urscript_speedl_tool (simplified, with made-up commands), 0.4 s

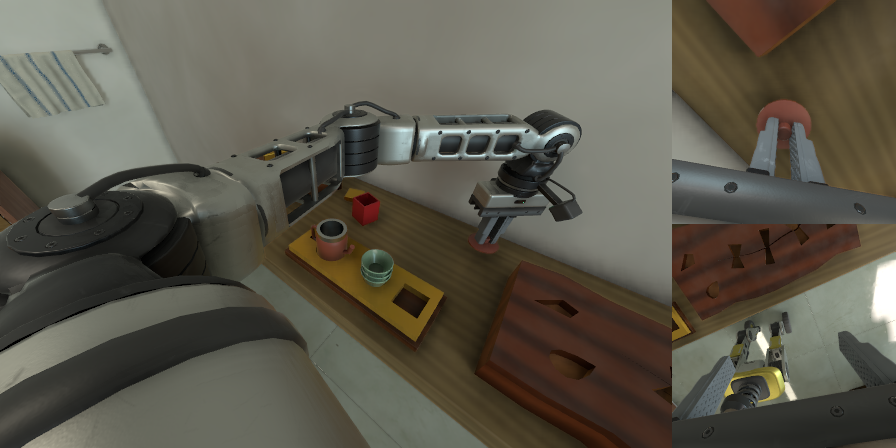R 372 24 -81, 0 100 0, 64 0 -77, 110. L 310 346 354, 0 100 0, -100 0 -4, 14. Base. Head 50 41. Camera 402, 0 66 75, 100 0 0

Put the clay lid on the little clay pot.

right: speedl(in_tool([0.000, 0.000, 0.000, 0.00, 0.00, 0.00]), a=5)
right: rq_move(0)
left: speedl(in_tool([-0.002, 0.173, -0.124, 0.00, 0.00, 0.00]), a=5)
left: rq_move(255)
set_base([0.000, 0.000, 0.000])
set_head([0.00, 0.00])
